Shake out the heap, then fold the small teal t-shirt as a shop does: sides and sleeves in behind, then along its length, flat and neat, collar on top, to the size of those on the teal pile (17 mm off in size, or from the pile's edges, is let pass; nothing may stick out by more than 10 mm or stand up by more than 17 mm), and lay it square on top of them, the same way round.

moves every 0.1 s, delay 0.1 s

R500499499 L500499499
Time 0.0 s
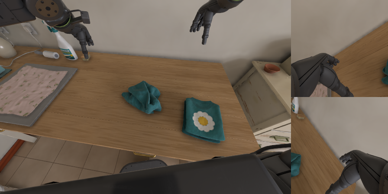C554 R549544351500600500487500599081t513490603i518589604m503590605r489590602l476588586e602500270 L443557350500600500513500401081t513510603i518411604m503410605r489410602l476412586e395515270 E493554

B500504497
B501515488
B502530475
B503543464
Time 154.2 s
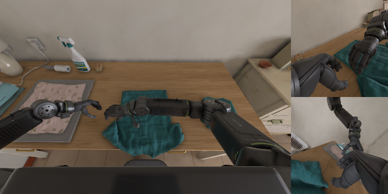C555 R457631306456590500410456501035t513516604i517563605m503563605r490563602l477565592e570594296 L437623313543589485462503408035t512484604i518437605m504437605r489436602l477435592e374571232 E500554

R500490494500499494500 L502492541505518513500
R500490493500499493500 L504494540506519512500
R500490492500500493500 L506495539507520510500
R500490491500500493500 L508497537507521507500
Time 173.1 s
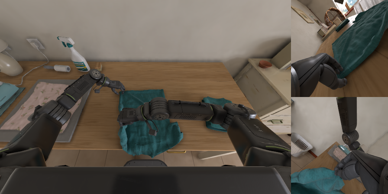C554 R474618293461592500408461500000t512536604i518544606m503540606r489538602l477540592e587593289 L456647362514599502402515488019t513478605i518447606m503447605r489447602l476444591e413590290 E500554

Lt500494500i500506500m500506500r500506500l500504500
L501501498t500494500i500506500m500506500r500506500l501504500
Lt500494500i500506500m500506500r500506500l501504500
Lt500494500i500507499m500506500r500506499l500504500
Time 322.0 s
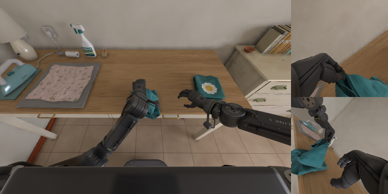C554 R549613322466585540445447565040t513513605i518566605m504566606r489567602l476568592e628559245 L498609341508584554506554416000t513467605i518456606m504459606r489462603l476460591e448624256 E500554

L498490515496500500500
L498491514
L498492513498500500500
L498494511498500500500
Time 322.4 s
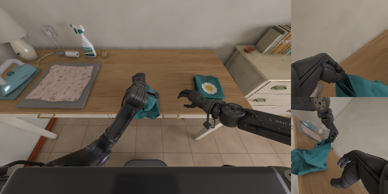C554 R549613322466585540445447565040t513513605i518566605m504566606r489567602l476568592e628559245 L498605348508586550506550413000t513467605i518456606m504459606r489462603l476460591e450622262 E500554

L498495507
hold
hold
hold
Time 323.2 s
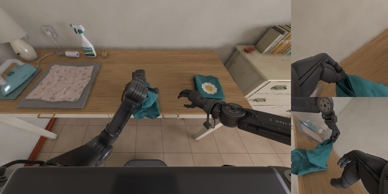C554 R549613322466585540445447565040t513513605i518566605m504566606r489567602l476568592e629559245 L498603351508587548506548412000t513467605i518456606m504459606r489462603l476460591e452621266 E500554

B522502500
R499500502499500500500 B536504501
L498502505499501499500 B545505501
B550506501
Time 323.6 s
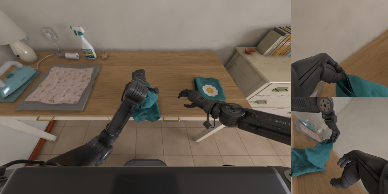C554 R549613323466585541445447565040t513513605i518566605m504566606r489567602l476568592e628559248 L497603352508587549506549413000t513467605i518456606m504459606r489462603l476460591e451621268 E500554

R498500501 L499500501 B549505501
L500499497500500500500 B542504501
B530503500
B515502500
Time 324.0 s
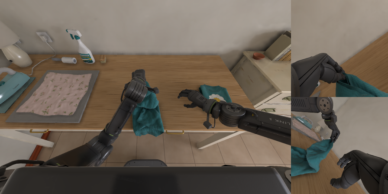C555 R549613322466585539445448566040t513513605i518566605m504566606r489567602l476568592e629559244 L498604350509587548505547412000t513467605i518456606m504459606r489462603l476460591e452621264 E500554

L499497495
hold
hold
hold
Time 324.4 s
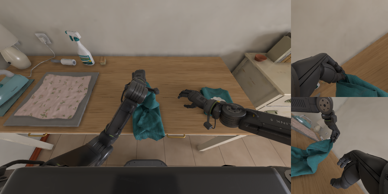C554 R548613322466585540445448565040t513513604i518566605m504566606r489567602l476568592e629559245 L498603350509587548505548412000t513467605i518456606m504459606r489462603l476460591e452621265 E500554

hold
hold
hold
hold
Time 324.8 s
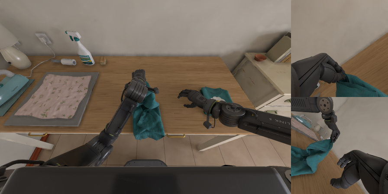C555 R549613322466585540445448565040t513513605i518566605m504566606r489567602l476568592e628559245 L498603351509587548505548412000t513467605i518456606m504459606r489462603l476460591e451621265 E500554

hold
hold
hold
hold
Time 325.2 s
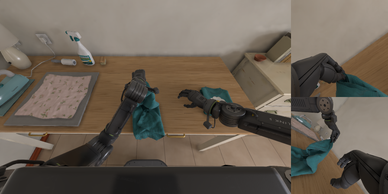C554 R549613322466585540445448565040t513513605i518566605m504566606r489567602l476568592e629559245 L498603351509587548505548412000t513467605i518456606m504459606r489462603l476460591e451621266 E500554

hold
L499500502499500500500
L500501507498500500500
L500503511497500500500
L500504513496500499500
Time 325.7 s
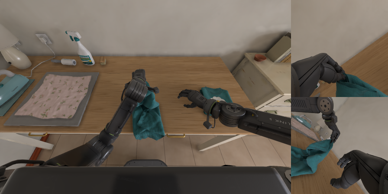C554 R549613322466585540445448565040t513513604i518566605m504566606r489567602l476568592e629559245 L498603352509588547505547412000t513467605i518456606m504459606r489462603l476460591e452620267 E500554

L500505515496500499500
L500505516495501499500
L500506517495501500500
L500507518494501500500e497490519
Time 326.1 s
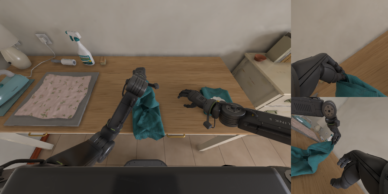C554 R549613322466585540445448565040t513513604i518566605m504566606r489567602l476568592e628559245 L498605356510590544506543410000t513467605i518456606m504459606r489462603l476460591e453619270 E500554

L500509519494500500500e492488522
L500510520494500499500e493487522
L499511520493500499500
L499511519493501499500
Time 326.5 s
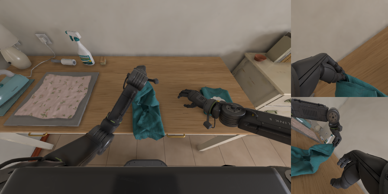C554 R548613322466585540445448565040t513513605i518566605m504566606r489567602l476568592e628559245 L499608363510593536505536407000t513467605i518456606m504459606r489462603l476460591e452615276 E500554

L499513519493501500500
L499515519493501500500
L499517519493500500500e499487516
L498518518492500499500e494485518
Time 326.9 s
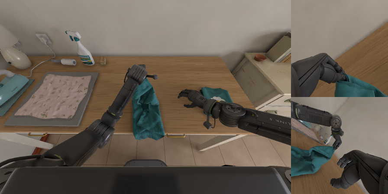C554 R549613322466585540445448565040t513513605i518566605m504566606r489567602l476568592e629559245 L499612369510595529504529404000t513467605i518456606m504459606r489462603l476460591e453611281 E500554

L498519518492500499500e490483520
L497521517492500499500e490483519
L498522516493500499500e492482519
L498522515493501500500e493482518
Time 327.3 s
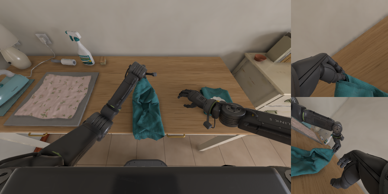C555 R548613322466585540445448565040t513513605i518566605m504566606r489567602l476568592e629559245 L499620376511598519504519402000t513467605i518456606m504459606r489462603l476460591e451606287 E500554

L498522514493501500500e495482517
L498521513493500499500e498482516
L497520512493500499500e502484513
L497520510494500499500
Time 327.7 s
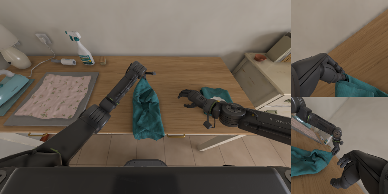C555 R549613322466585540445448565040t513513605i518566605m504566606r489567602l476568592e629559245 L498628381511599511504510401000t513467605i518456606m504459606r489462603l476460591e449600293 E500554

L498519509494500500500
L499519508495500500500
L500517508495500500500
L499517506495500500500e510486509
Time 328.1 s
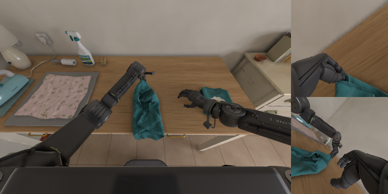C555 R549613322466585540445448565040t513513605i518566605m504566606r489567602l476568592e629559245 L498635384512599504504503400000t513467605i518456606m504459606r489462603l476460591e451597296 E500554

L499515506496500500500e509485509
L498514504496500499500e508486508
L499512504497500499500e509487507
L499511502497500499500e509488506
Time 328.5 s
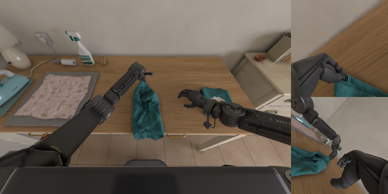C555 R548613322466585540445448565040t513513604i518566605m504566606r489567602l476568592e629559245 L498641386512599498504498400000t513467605i518456606m504459606r489462603l476460591e454592298 E500554

Le507492505
hold
hold
L499499499
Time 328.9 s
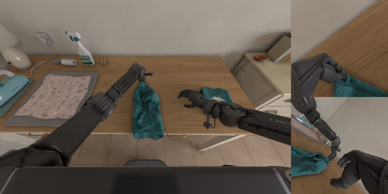C555 R548613322466585540445448565040t513513604i518566605m504566606r489567602l476568592e628559245 L498644387512599495504495400000t513467605i518457606m504459606r489462603l476460591e456590300 E500554

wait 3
L499502500t505465480i497520490m500509495r500498500l500498501
L499504501t502481491i499506497m500499498r499491500l500493501
L499506501t500503498i499492499m499488499r499484500l499483501e506492504
L499506501t499511500i499488500m498490499r500485500l500482500e505491504
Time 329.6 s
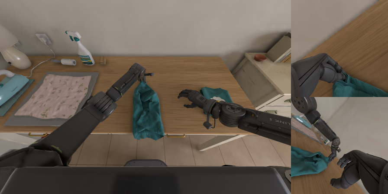C555 R549613322466585540445448565040t513513605i518566605m504566606r489567602l476568592e629559245 L498644388513599495504495400000t514467605i519456606m506458606r489459602l476458592e457589300 E500554

Lt499514500i499488499m498487500l501489499
Lm499493500r501495500
Lt500504500i500498500
hold
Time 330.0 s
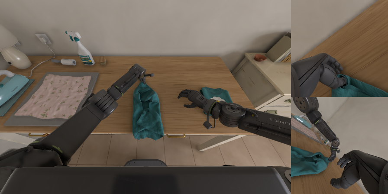C555 R548613322466585540445448565040t513513604i518566605m504566606r489567602l476568592e628559245 L498646388512599495504495400022t512478604i517443605m503444605r489444602l477442592e458587301 E500554

Lt500499500
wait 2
R499500501 L499498504t500506500i500494500m500495501r500494500l500494500
R498500503499500499500 L499496509t500509500i500491500m500491501r500491500l500491500
R498500505 L500493512
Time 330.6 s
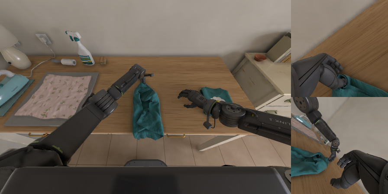C555 R549613322466585540445448565040t513513605i518566605m504566606r489567602l476568592e629559245 L498646389513599495504495400025t512479604i518442606m503442605r490442603l477440592e458587301 E500554

R498500506499499499500 L500490510m500496500
R498500506499499498500 L499485507e514477505
R497500507498499498500 L497480503e493495505
R496500508498499498500 L496475501e477504504
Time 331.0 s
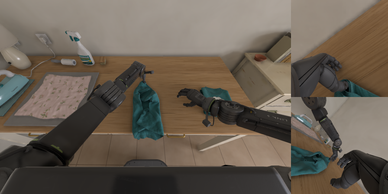C555 R548614324467586539444449566040t513513605i518566605m504566606r489567602l476568592e628560247 L498644392513599495503495400039t512486604i518435606m503434606r490434602l477433592e467577304 E500554

R496500509498499498500 L495473499e472504505
R496501510498499498500 L495474498e474499505
R498501511498499497500 L495477497501502501500
R497501511498499497500 L495481497502505501500
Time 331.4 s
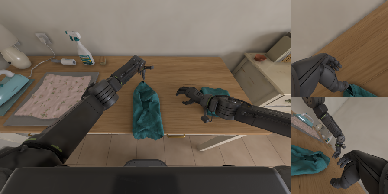C555 R547614327468588536442452566040t513513604i518566605m504566606r489567602l476568592e628560251 L497635394512599496504495400040t512487604i518434606m503434606r490434602l477433591e459578305 E500554

R497501512498499497500 L495484497502507501500
R496501512497499497500 L495486497503509500500
R496501513497499498500 L494486496503510500500
R496501513497499497500 L493487495504511501500
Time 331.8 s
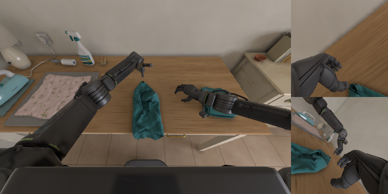C555 R547614331470589534440455567040t513513605i518566605m504566606r489567602l476568592e626559256 L496630393511599497499497400040t512487604i518434606m503434606r490434602l477433591e452578306 E500554

R496501513497499497500 L493487494504511501500
R496502513497499497500 L494488493504511501500
R496502513498499497500 L494489492504510501500
R496501514498499497500 L493490491504510501500
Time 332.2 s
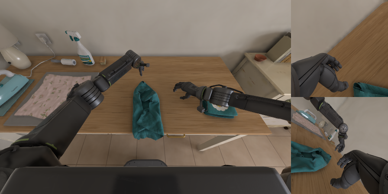C555 R546615335473592530438460567040t513513605i518566605m504566606r489567602l476568592e624557262 L494626392510600500486502401040t512487604i518434606m503434606r490434602l477433591e445580305 E500554

R496501514498499497500 L492490491504511501500
R496501513497499497500 L492491490503511500500
R496501513497499497500 L492492489503511500500
R496501513497499497500 L492493489503510501500
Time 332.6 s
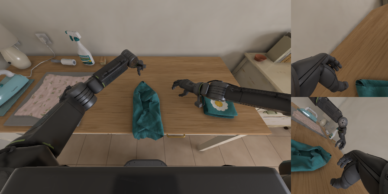C555 R545616340475593527436464568040t513513605i518566605m504566606r489567602l476568592e622555268 L492623390509600504474506404040t512487604i518434606m503434606r490434602l477433591e437581304 E500554

R496501512498499497500 L492493488504510501500
R496501512498499497500 L492494488504509501500
R497501511498499498500 L492495487503509501500
R497500511498499498500 L492496487503509501500
